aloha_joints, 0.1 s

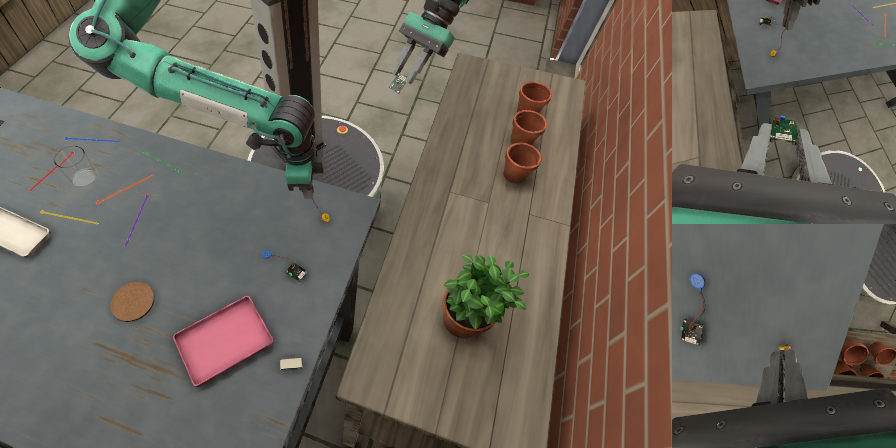R joints 36 57 -56 99 63 -75 -14, 534 -363 104, 6 7 -100, -77 64 0, 3. L joints 23 22 -44 117 -128 74 -23, 458 -36 214, 12 -69 -71, -98 -17 0, 29. Torso joints 822. Camera 1060 -678 902, -44 33 -84, 59 80 0
[0.397, 0.377, -0.774, 2.046, -2.233, 1.291, -0.399, 0.26, 0.624, 0.998, -0.973, 1.734, 1.094, -1.314, -0.250, 0.03, 0.822]

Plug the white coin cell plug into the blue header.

[0.398, 0.377, -0.774, 2.046, -2.233, 1.291, -0.398, 0.17, 0.658, 0.970, -0.952, 1.764, 1.116, -1.404, -0.106, 0.00, 0.822]
